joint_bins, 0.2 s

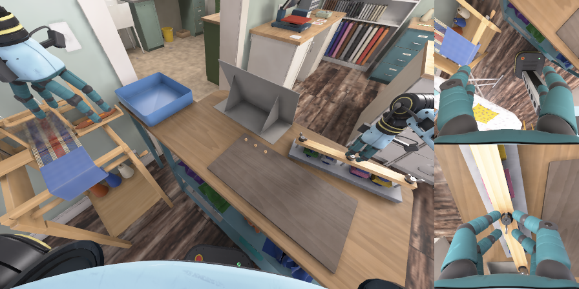R joints 65 65 -62 71 -102 92 44, 510 -480 109, 0 -1 -100, -76 65 0, 18, tips 18 -17 131, 19 17 131, -19 16 131, -19 -16 131. L joints 154 76 -121 110 115 -114 125, 362 359 363, 0 0 -100, 0 -100 0, 112, tips 19 66 131, 19 -66 131, -19 -66 131, -19 66 131. Torso joints 704. Base. Camera 128 8 578, 62 7 -78, 11 -99 0

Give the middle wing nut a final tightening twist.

127 128 128 127 128 127 128 22 128 131 128 128 125 128 128 124 128 128 132 128 128 128 128 128 128 128 128 255 128 128 128 128 128 128 128 128 128 128 128 128 128 128 128 128
